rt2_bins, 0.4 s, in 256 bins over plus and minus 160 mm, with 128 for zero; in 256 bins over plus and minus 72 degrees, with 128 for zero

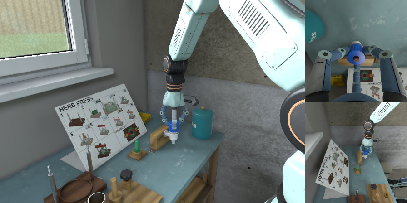R 446 -164 109, 0 0 -100, 30 95 0, 37, tips 0 -27 146, 24 12 146, -22 15 146. Base. Camera -55 407 495, 69 -63 -35, -68 -74 -2

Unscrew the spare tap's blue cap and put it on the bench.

0 128 128 129 129 127 214 214 128 128 128 128 128 128 127 127 128 128 128 128
